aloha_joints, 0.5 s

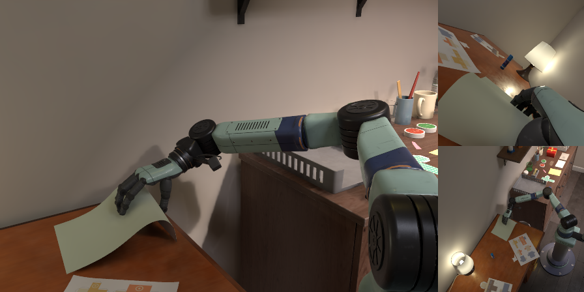R joints 38 86 76 69 -17 59 -88, 623 144 790, -1 43 -90, -2 90 43, 84, tips 15 -3 124, 21 97 125, 4 96 125, -13 92 122, -27 92 108. Camera -248 457 1278, 81 -49 -34, -52 -85 -1
[0.657, 1.503, 1.323, 1.203, -0.288, 1.038, -1.529, 0.88, 0.015, -0.003, 0.124, 0.021, 0.097, 0.125, 0.004, 0.096, 0.125, -0.013, 0.092, 0.122, -0.027, 0.092, 0.108]

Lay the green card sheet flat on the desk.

[0.655, 1.534, 1.347, 1.199, -0.262, 1.036, -1.544, 1.00, 0.015, -0.021, 0.118, 0.021, 0.113, 0.120, 0.004, 0.114, 0.121, -0.012, 0.115, 0.118, -0.028, 0.111, 0.097]
